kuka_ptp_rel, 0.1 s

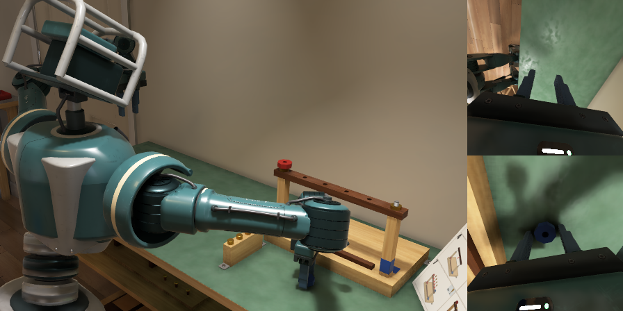R joints 88 61 -108 100 -95 71 -68, 445 -326 19, 0 0 -100, -95 -31 0, 52. L joints 122 63 -92 101 110 -113 -50, 400 331 335, -1 1 -100, 100 -2 -1, 39. Torso joints 365. Base. Camera -477 -886 764, 70 62 -36, 67 -74 2

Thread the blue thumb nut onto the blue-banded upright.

R: GRIP(11.9)
